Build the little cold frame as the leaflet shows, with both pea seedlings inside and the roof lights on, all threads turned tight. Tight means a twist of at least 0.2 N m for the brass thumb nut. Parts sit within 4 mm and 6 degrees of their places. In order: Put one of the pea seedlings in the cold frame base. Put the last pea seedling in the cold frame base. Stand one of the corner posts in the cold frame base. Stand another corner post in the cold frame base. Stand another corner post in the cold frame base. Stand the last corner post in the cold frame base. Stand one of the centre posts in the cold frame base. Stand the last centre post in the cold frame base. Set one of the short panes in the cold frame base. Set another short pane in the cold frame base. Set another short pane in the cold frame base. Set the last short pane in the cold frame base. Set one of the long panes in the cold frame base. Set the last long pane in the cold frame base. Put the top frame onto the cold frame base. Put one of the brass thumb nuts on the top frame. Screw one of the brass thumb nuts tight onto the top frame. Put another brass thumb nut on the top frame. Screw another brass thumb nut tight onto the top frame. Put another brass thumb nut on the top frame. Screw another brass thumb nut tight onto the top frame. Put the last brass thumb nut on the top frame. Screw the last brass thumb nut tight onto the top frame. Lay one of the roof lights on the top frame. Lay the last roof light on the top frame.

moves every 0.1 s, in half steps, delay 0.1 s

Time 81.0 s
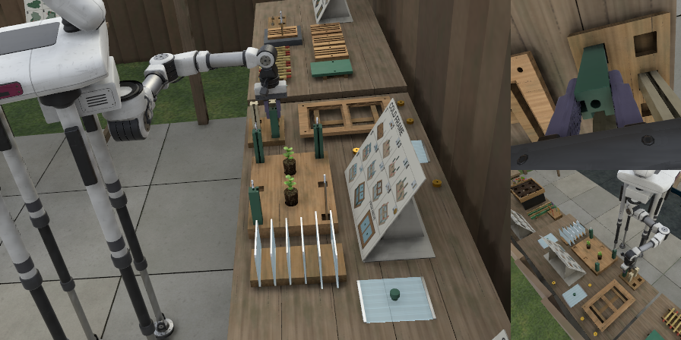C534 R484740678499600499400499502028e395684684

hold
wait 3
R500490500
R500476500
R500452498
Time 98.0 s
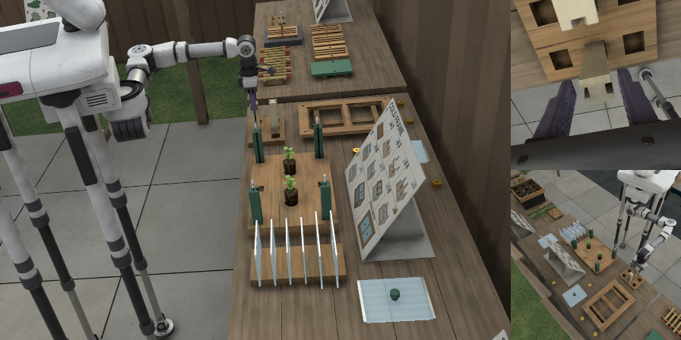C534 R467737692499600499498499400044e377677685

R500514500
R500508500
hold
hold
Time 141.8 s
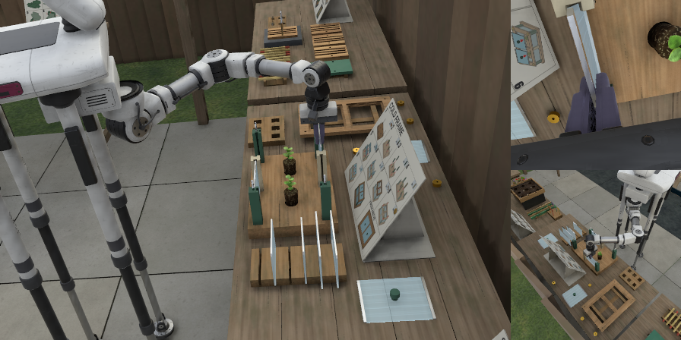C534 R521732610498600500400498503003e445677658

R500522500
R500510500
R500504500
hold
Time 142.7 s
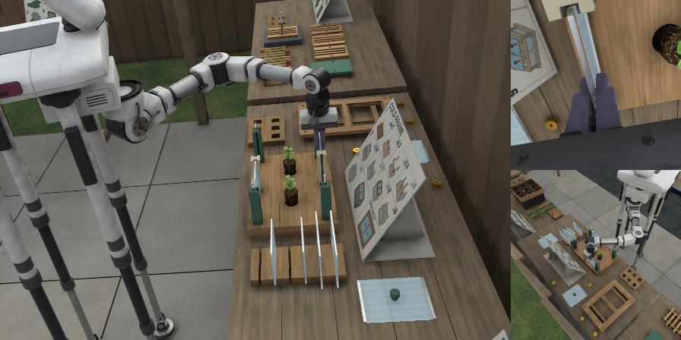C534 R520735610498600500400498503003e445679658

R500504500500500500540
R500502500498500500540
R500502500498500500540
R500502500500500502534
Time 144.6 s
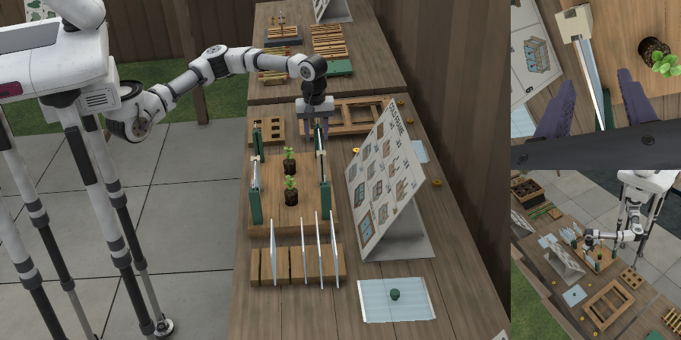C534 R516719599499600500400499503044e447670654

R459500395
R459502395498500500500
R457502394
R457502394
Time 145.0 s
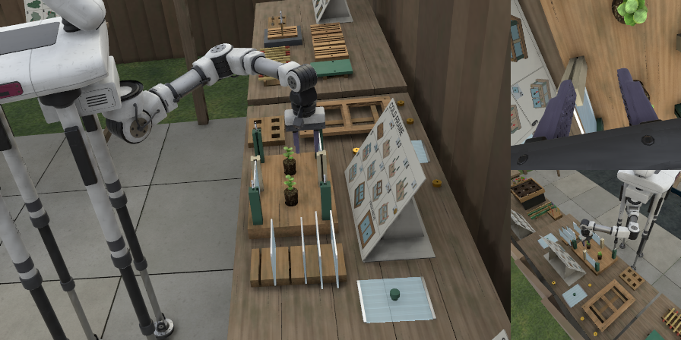C534 R507718577499600500400499502044e453668646

R457504394
R457504394
R459502395e535498435
R459502395e534500430
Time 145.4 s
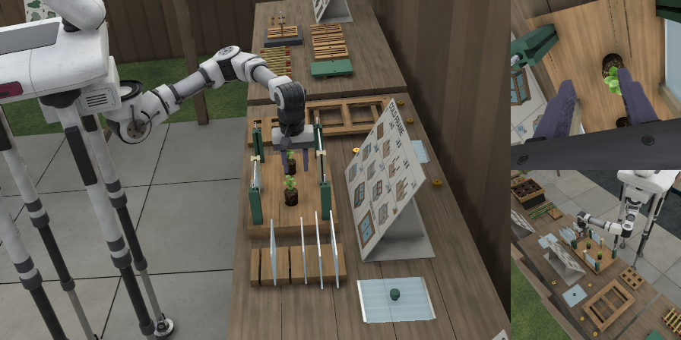C534 R498719554499600500400499502044e460667633

R459502395e531498425
R457502394e529496421
R457502394499500498500e525496418
R460504397
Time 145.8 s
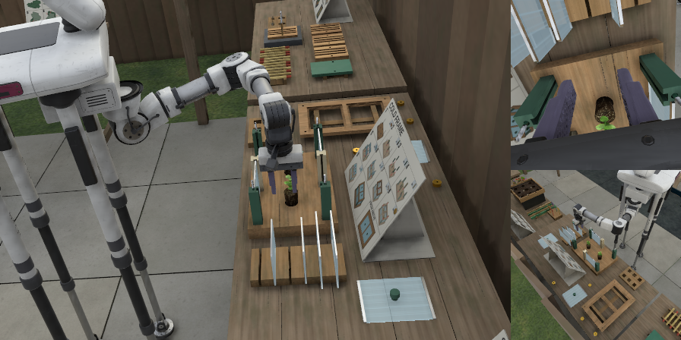C534 R488719529500600500400500502044e467666616

R464514406
R468528422
R480540449
R490544475
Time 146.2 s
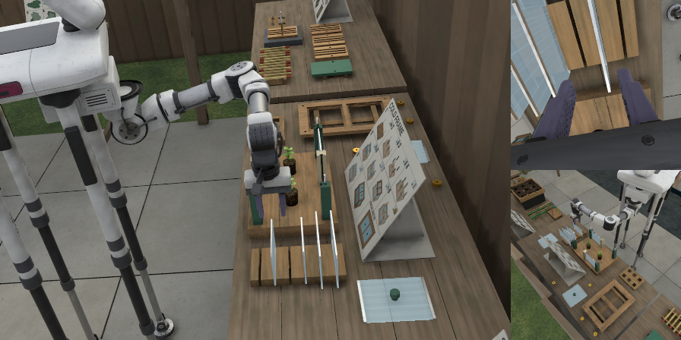C534 R481723513500600500400500502044e469668601

R498534491
R499518498
R500506500
hold
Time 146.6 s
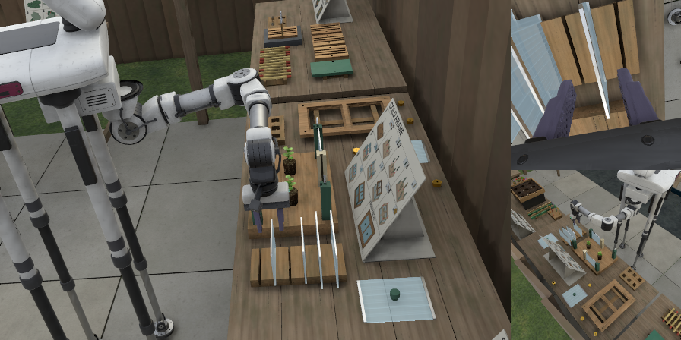C534 R481730511500600500400500502044e470670601

hold
R500500500
R500500500500500500478
R500506500
R500514500502500500500
R500526500
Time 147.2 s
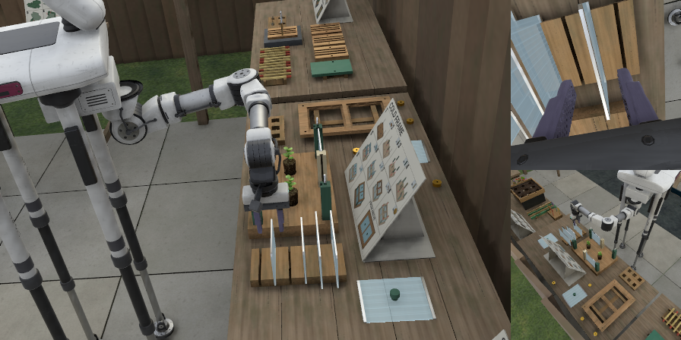C534 R481731511500600500400500502044e470671600

R502536500501500502500
R500542500501500502500
R500542500
R500534500
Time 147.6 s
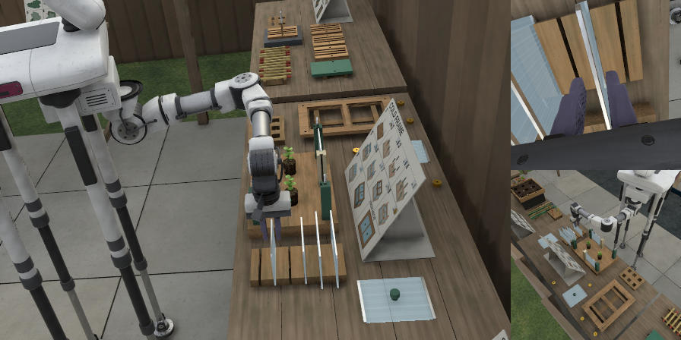C534 R481738511499600502400499502022e471675600

R500524500
R500514500
R500508500
hold
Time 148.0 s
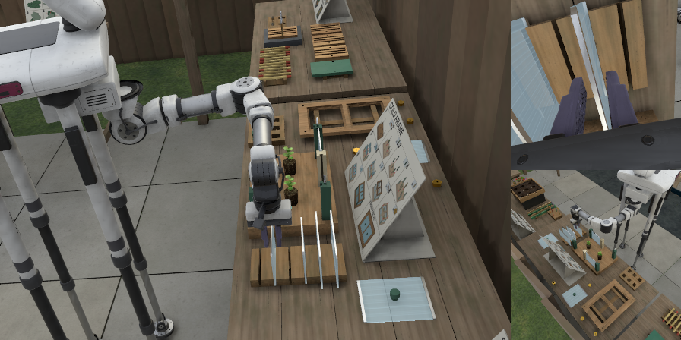C534 R481743511499600502400499502022e471677600

hold
hold
R500500500500500500478
hold
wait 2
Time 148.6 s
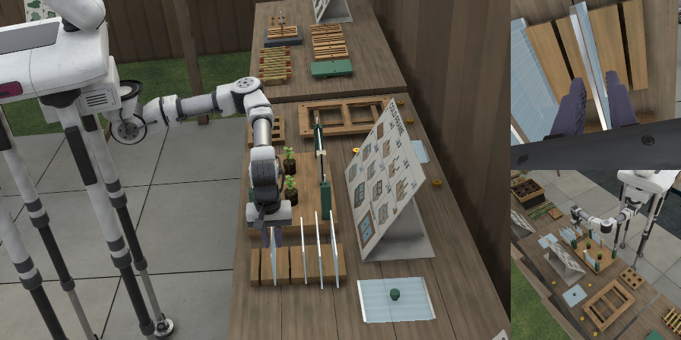C534 R481743511499600502400499502011e471677600

hold
hold
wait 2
R500490500
R500476500
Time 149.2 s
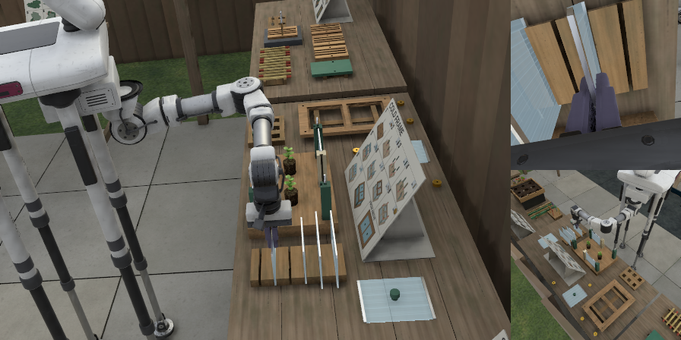C534 R481743511499600502400499503003e471676600

R500452502
R498430508
R497412518
R497400528
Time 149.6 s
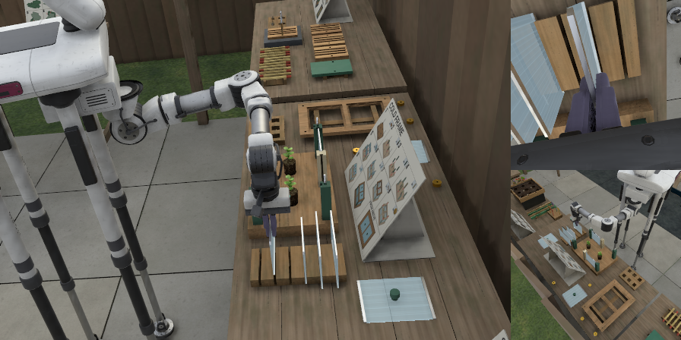C534 R481729513499600501400499502003e470669602

R495400544
R493406560
R491420576
R490432588502500500500
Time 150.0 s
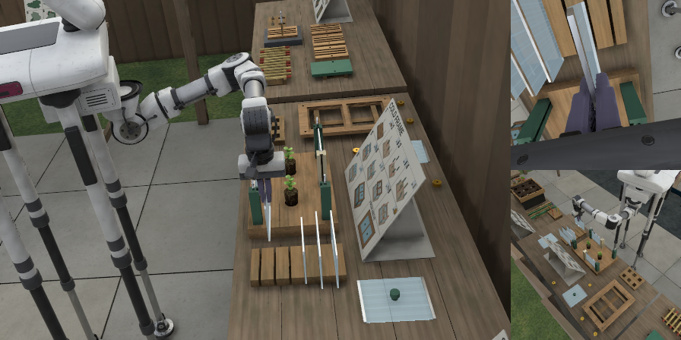C534 R479708525499600501400499502003e465659613

R489448598e469488587
R490460605
R489470609500500500500
R488476612
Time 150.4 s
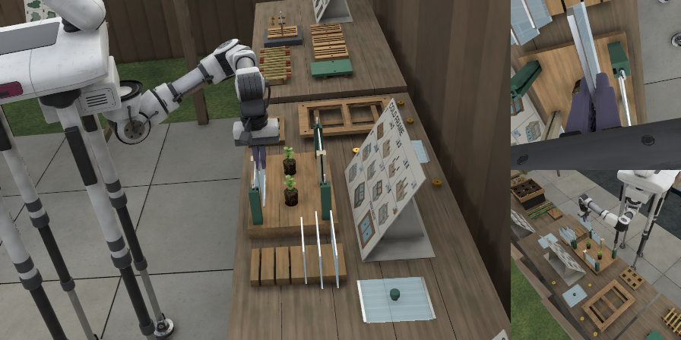C534 R477699547500600501400500503003e458657633

R488480612
R490482613
R490482613e420484587
R488480612e413480581
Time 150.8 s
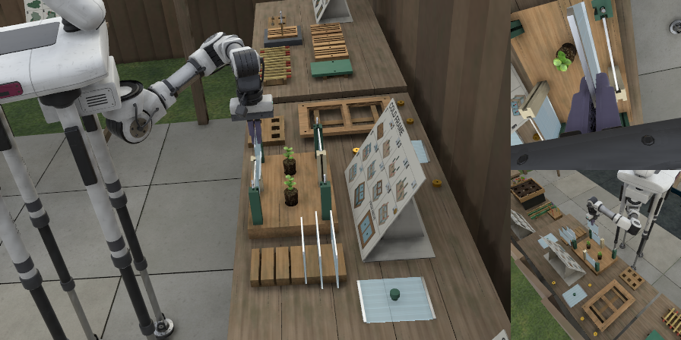C534 R475694571500600500400500503003e444657653

R488478612e415494575
R490480611e409488565
R490486611e408492559
R487490606e417506551
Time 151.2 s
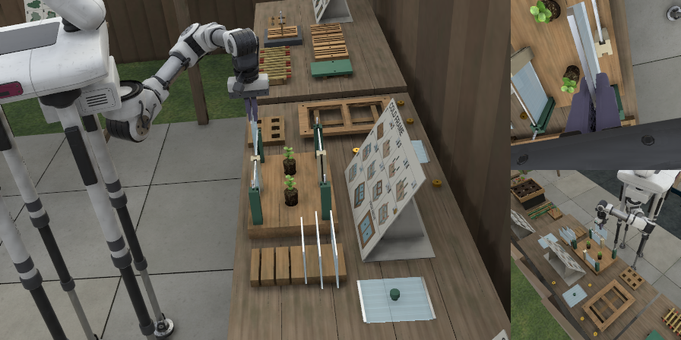C534 R473690595500600500400500503003e425655667

R489514590e421508544
R494540571e431508534
R497552545
R499550520
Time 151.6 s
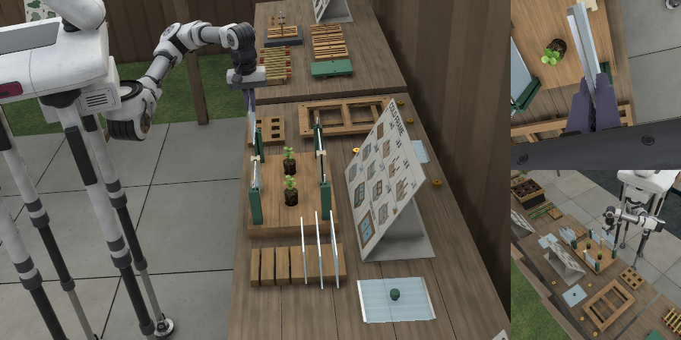C534 R471696610500600500400500503003e412658675

R500536506
R500518502500500498500
R500506500
hold
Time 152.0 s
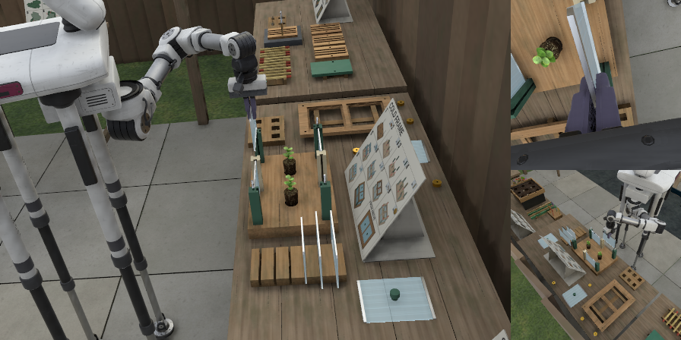C534 R471702611500600500400500503003e411661676

hold
R502504500500500502500
R502510500499500504500
R502518500
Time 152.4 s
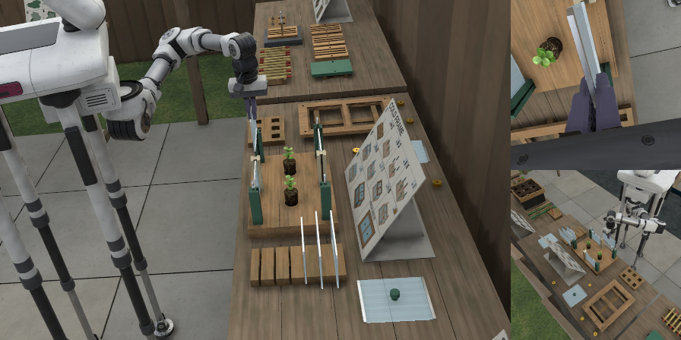C534 R471703611499600500400499503003e411661676

R500524500
R500528500
R500530500
R500540500
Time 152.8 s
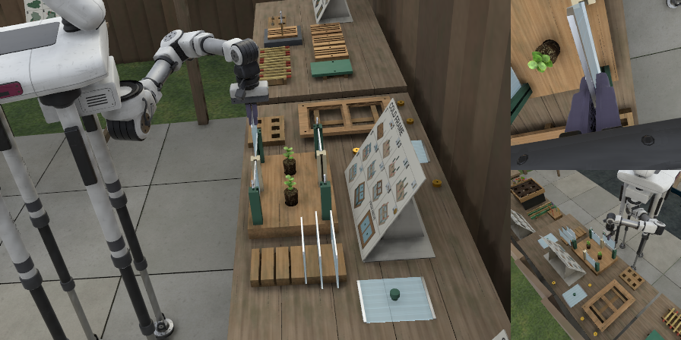C534 R471708611498600500400498503003e412664677

R500552500
R500566500
R500574500
R500570500
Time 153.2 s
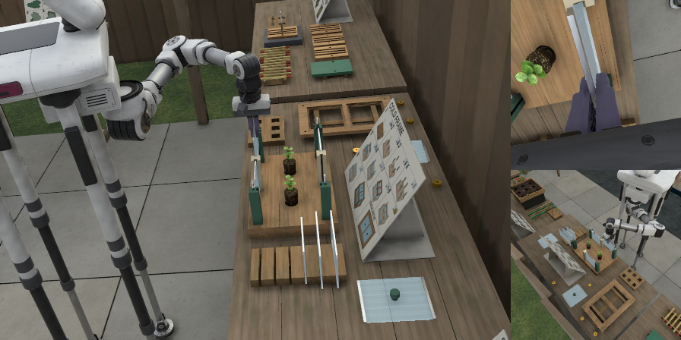C534 R471722611498600500400498503003e412671678

R500562500
R500550500
R500536500
R500522500
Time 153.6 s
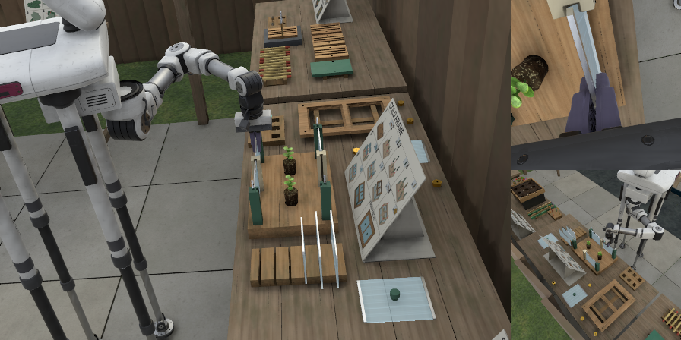C534 R471733611498600500400498503003e412676679

R500512500
hold
hold
R500504500498500501540
R500504500498500500540
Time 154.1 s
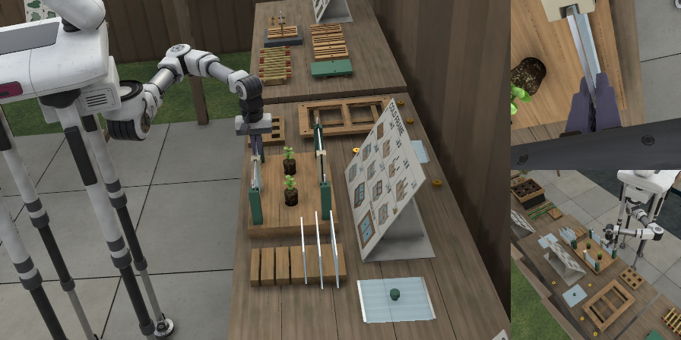C534 R471734611499600500400499503003e412676679

R500504500500500500540
R500502500500500500536
hold
hold
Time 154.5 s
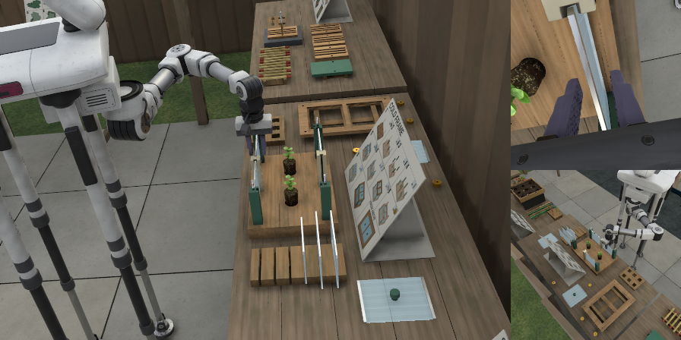C534 R471735611499600500400499503044e412676679

hold
hold
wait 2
R500490500
R500478498
